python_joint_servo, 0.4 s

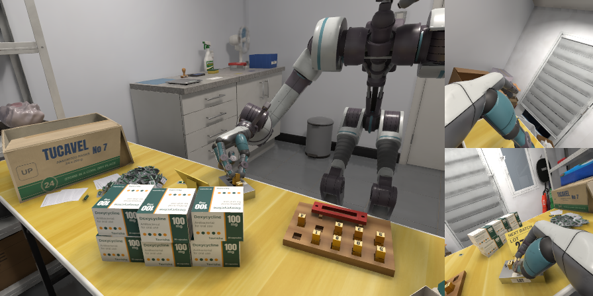R joints 45 34 -8 120 13 -56 85, 794 -273 55, 62 53 -58, 72 -68 15, 1, tips 21 42 154, 24 72 155, 9 56 79. L joints 120 47 -53 137 32 -104 134, 701 122 468, 76 -48 -44, -59 -79 -15, 119, tips 21 14 152, 30 -130 154, 6 -130 154. Torso joints 276. Camera 1383 66 396, -78 -50 -37, -52 85 -5
right.servo_j([0.785, 0.587, -0.132, 2.099, 0.220, -0.974, 1.488])
right.gripper.move(0.001)
right.move_thumb(0.021, 0.042, 0.154)
right.move_index(0.024, 0.072, 0.155)
right.move_middle(0.009, 0.056, 0.079)
left.servo_j([2.090, 0.822, -0.933, 2.389, 0.555, -1.809, 2.340])
left.gripper.move(0.119)
left.move_thumb(0.021, 0.014, 0.152)
left.move_index(0.030, -0.130, 0.154)
left.move_middle(0.006, -0.130, 0.154)
torso.move(0.276)

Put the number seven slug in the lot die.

right.servo_j([0.983, 0.628, -0.228, 2.052, 0.369, -1.336, 1.420])
right.gripper.move(0.000)
right.move_thumb(0.022, 0.053, 0.150)
right.move_index(0.026, 0.061, 0.152)
left.servo_j([2.092, 0.821, -0.932, 2.389, 0.555, -1.811, 2.340])
